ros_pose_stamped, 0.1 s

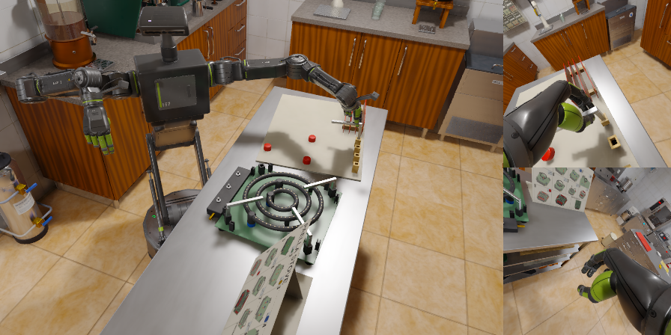R 440 -281 1167, 0 0 -100, 100 0 0, 24, tips 15 28 125, 23 66 125, 6 66 125, -10 40 66, -22 39 59. L 380 716 1030, 16 25 -96, 83 -56 -1, 7, tips 15 -36 124, 24 -57 125, 6 -57 125, -10 -41 57, -22 -42 51. Base. Camera 1520 -183 1948, -71 26 -65, 32 95 3
right_pose: {position: {x: 0.4401, y: -0.2812, z: 1.1674}, orientation: {x: 0.707, y: 0.707, z: 0.000, w: 0.001}}
right_gripper: {position: 0.0236}
right_thumb: {thumb_x: 0.0152, thumb_y: 0.0275, thumb_z: 0.1246}
right_index: {index_x: 0.0234, index_y: 0.0661, index_z: 0.1250}
right_middle: {middle_x: 0.0063, middle_y: 0.0661, middle_z: 0.1251}
right_ring: {ring_x: -0.0097, ring_y: 0.0402, ring_z: 0.0657}
right_little: {little_x: -0.0216, little_y: 0.0393, little_z: 0.0594}
left_pose: {position: {x: 0.3798, y: 0.7163, z: 1.0297}, orientation: {x: -0.874, y: -0.462, z: -0.130, w: 0.075}}
left_gripper: {position: 0.0065}
left_thumb: {thumb_x: 0.0148, thumb_y: -0.0356, thumb_z: 0.1240}
left_index: {index_x: 0.0237, index_y: -0.0570, index_z: 0.1249}
left_middle: {middle_x: 0.0058, middle_y: -0.0573, middle_z: 0.1253}
left_ring: {ring_x: -0.0097, ring_y: -0.0414, ring_z: 0.0570}
left_little: {little_x: -0.0217, little_y: -0.0418, little_z: 0.0515}
base: {forward: 0.0000, left: 0.0000, turn_left: 0.000}

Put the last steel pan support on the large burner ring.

right_pose: {position: {x: 0.4405, y: -0.2807, z: 1.1674}, orientation: {x: 0.707, y: 0.707, z: 0.000, w: 0.000}}
right_gripper: {position: 0.0239}
right_thumb: {thumb_x: 0.0145, thumb_y: 0.0272, thumb_z: 0.1247}
right_index: {index_x: 0.0234, index_y: 0.0662, index_z: 0.1249}
right_ring: {ring_x: -0.0097, ring_y: 0.0402, ring_z: 0.0658}
right_little: {little_x: -0.0214, little_y: 0.0393, little_z: 0.0594}
left_pose: {position: {x: 0.3818, y: 0.7042, z: 1.0510}, orientation: {x: -0.890, y: -0.431, z: -0.131, w: 0.070}}
left_gripper: {position: 0.0000}
left_thumb: {thumb_x: 0.0171, thumb_y: -0.0583, thumb_z: 0.1151}
left_index: {index_x: 0.0220, index_y: -0.0468, index_z: 0.1209}
left_middle: {middle_x: 0.0054, middle_y: -0.0461, middle_z: 0.1195}
left_ring: {ring_x: -0.0105, ring_y: -0.0420, ring_z: 0.0566}
left_little: {little_x: -0.0214, little_y: -0.0419, little_z: 0.0504}
base: {forward: -0.0001, left: 0.0000, turn_left: 0.000}
